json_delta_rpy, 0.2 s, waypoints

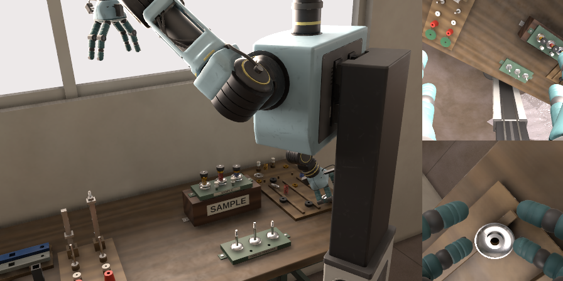R 102 -392 36, -42 -42 -80, -32 90 -30, 35, tips 19 -26 110, 19 26 110, -19 26 110, -19 -26 110. L 559 115 606, 0 0 -100, 0 -100 0, 112, tips 19 66 131, 19 -66 131, -19 -66 131, -19 66 131. Base. Camera -323 847 777, 57 -73 -37, -80 -59 -5

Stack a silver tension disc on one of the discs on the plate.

{"right": {"position": {"x": -0.8, "y": -1.6, "z": -9.1}, "rotation": {"roll": 0.1, "pitch": -0.2, "yaw": 0.2}, "grip": 0.14, "thumb": {"thumb_x": 0.0, "thumb_y": 11.0, "thumb_z": -1.0}, "index": {"index_x": 0.0, "index_y": -10.2, "index_z": -1.1}, "middle": {"middle_x": 0.0, "middle_y": -11.0, "middle_z": -1.0}, "ring": {"ring_x": 0.0, "ring_y": 11.0, "ring_z": -1.0}}, "left": {"position": {"x": -0.1, "y": 0.0, "z": 0.0}, "rotation": {"roll": -0.1, "pitch": 0.0, "yaw": 0.0}}, "base": {"forward": -0.2, "left": 0.2, "turn_left": 0.0}}
